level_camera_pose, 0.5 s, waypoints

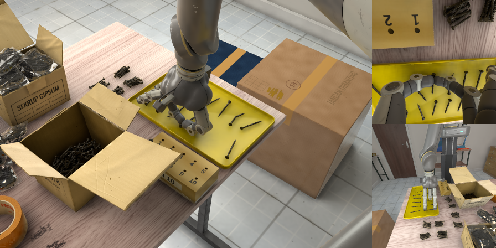R 21 729 707, -5 99 10, -71 -10 70, 0, tips 0 -12 157, 30 121 161, 0 8 159, -30 121 160. Camera 1487, 3 72 70, 100 -4 0
R505682427495599510429490570000t500500500i500500500m500500500r500500500

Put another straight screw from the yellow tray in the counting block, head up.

R513674426t500502499i500485510m500496498r500485510
